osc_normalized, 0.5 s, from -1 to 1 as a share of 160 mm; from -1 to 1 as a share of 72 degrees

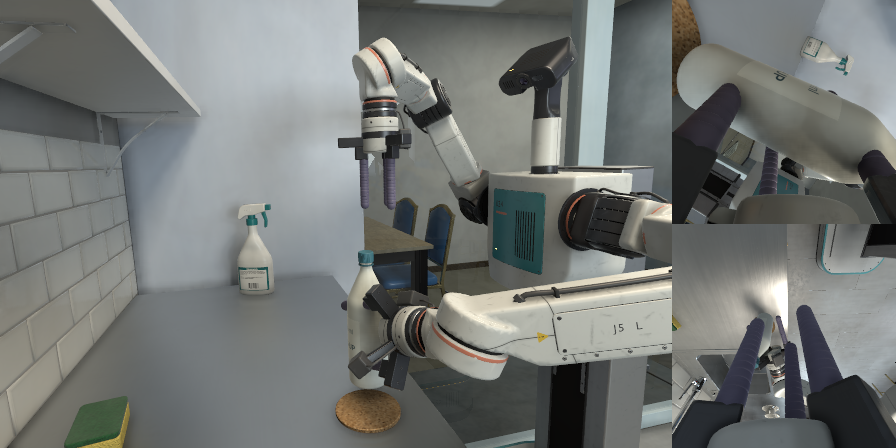R 540 147 302, 0 0 -100, -70 -72 0, 46. L 610 255 100, 25 -91 -34, 56 -15 81, 88. Camera 787 852 382, -21 -96 -16, -97 22 -4

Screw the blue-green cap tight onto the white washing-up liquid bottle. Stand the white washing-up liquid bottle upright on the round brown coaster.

[-0.001, -0.003, 0.001, 0.000, 0.000, 0.000, 0.21, 0.094, 0.247, -0.115, 0.000, 0.000, 0.000, -0.43]
